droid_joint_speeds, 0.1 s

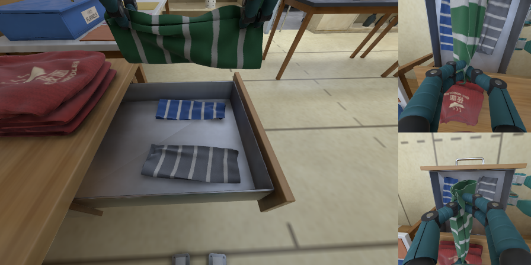R joints 87 42 -66 100 -99 98 70, 461 -84 985, 12 -8 -99, -99 -8 -11, 0, tips 0 -8 144, 12 4 146, -12 3 145. L joints 104 54 -92 103 -83 74 -109, 465 123 985, 10 0 -99, -99 -5 -10, 0, tips 0 9 145, 12 -5 146, -12 -5 145. Torso joints 488. Base. Head 0 52. Camera 183 0 1038, 62 0 -79, 0 -100 0

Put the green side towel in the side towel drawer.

[-0.04, -0.20, -0.18, -0.25, -0.17, -0.06, -0.16, 1.00, 0.000, 0.000, 0.000, 0.000, 0.000, 0.000, 0.000, 0.000, 0.000, -0.16, -0.08, -0.07, -0.15, -0.13, -0.12, 0.00, 1.00, 0.000, 0.000, 0.000, 0.000, 0.000, 0.000, 0.000, 0.000, 0.000, 0.000, 0.000, 0.000, 0.00, 0.00, 0.00]
